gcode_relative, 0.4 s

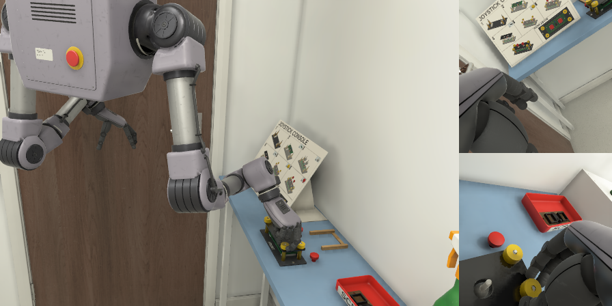R 255 -466 865, 0 0 -100, -29 -96 0, 20, tips 15 30 124, 22 65 125, 5 64 126, -12 42 56, -28 40 51. L 320 189 1018, 0 0 -100, -70 72 0, 96, tips 15 12 123, 26 -105 124, 5 -106 125, -16 -106 122, -40 -102 103. Base. Camera -721 -684 1484, 87 37 -34, 41 -91 6

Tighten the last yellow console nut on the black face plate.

T1 G91 G1 X-0.7 Y0.6 Z-0.1 A0.1 B0.0 C42.0 S26.2
T1 M100 (thumb) 0.0 -4.6 0.2
T1 M100 (index) 0.2 4.7 0.3
T1 M100 (middle) 0.0 5.3 -0.2
T1 M100 (ring) 0.0 -0.2 1.5
T1 M100 (little) -0.1 -0.5 1.0
